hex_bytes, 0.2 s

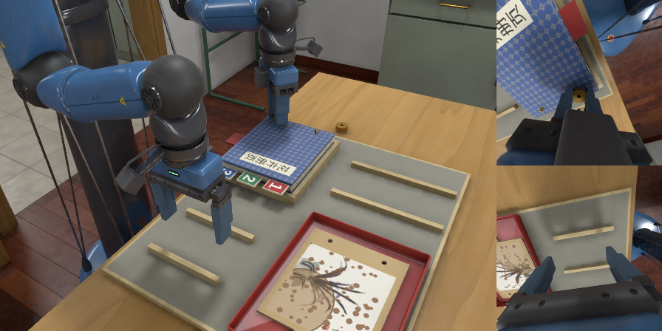R -98 466 490, 1 100 0, -85 1 53, 93. L 46 491 835, 0 100 0, -31 0 95, 25. Base. Camera 558, -2 60 80, 100 4 0

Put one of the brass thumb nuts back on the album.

8008008008008008000178007F7802801814DC4CB2800800800
